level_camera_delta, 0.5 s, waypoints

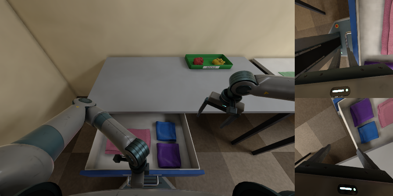R 337 512 290, 0 100 0, -82 0 57, 110. L -39 660 26, -1 95 -31, 0 31 95, 26. Base. Head 0 49. Camera 1423, 0 75 66, 100 0 0

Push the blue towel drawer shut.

R498500500 L494570498532500500500 B500500500
